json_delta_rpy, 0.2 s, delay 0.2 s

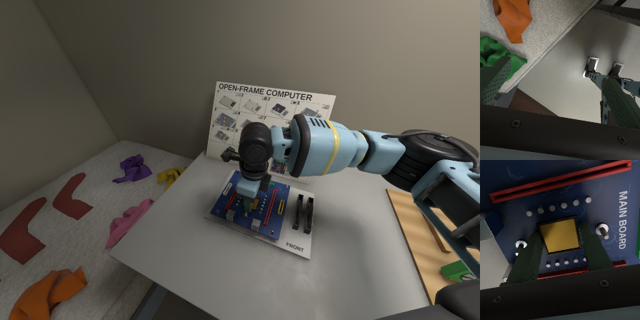R 490 -95 37, 0 0 -100, 85 -53 0, 44. L 358 460 103, -1 0 -100, 0 -100 0, 110. Base. Camera 220 -15 443, 74 -13 -66, -17 -99 0

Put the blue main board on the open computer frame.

{"right": {"grip": 0.50}}
